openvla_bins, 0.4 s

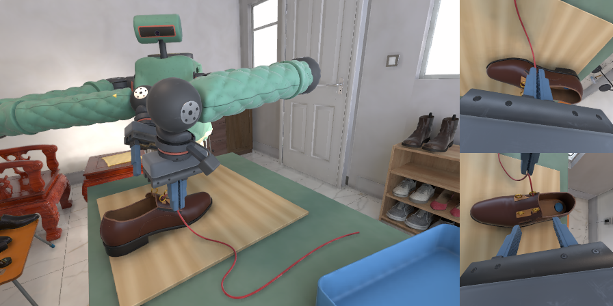R -197 47 567, 17 92 -35, -65 -16 -74, 60. L -110 103 474, -9 87 48, -79 23 -57, 3. Base. Camera 344, -5 -95 -32

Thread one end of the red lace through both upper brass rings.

128 128 128 128 128 128 139 122 134 129 104 156 119 14 128 128 128
